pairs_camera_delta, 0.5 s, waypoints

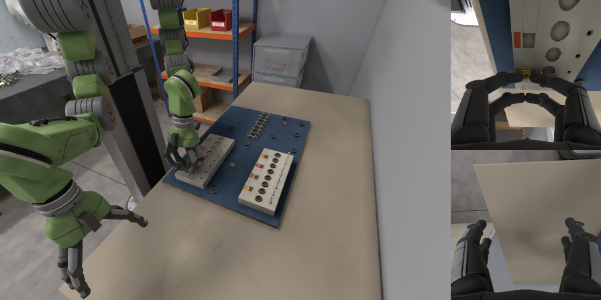R -235 205 424, 19 79 58, 45 -60 67, 126, tips 18 -74 147, 18 74 147, -18 74 147, -18 -74 147. L -133 60 661, -8 89 45, 91 25 -34, 8, tips 18 12 131, 18 -11 131, -18 -8 128, -18 6 128. Base. Camera 516, -3 -75 -66

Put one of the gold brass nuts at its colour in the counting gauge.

R: position x=+0 y=+0 z=+0 | L: position x=+0 y=+4 z=-1 rotation rx=+0.0 ry=+0.0 rz=+0.0 grip=-8 thumb thumb_x=+0 thumb_y=-4 thumb_z=-2 index index_x=+0 index_y=+6 index_z=-3 middle middle_x=+0 middle_y=+1 middle_z=-1 ring ring_x=+0 ring_y=-1 ring_z=-1 | base forward=+0 left=+0 turn_left=+0.0
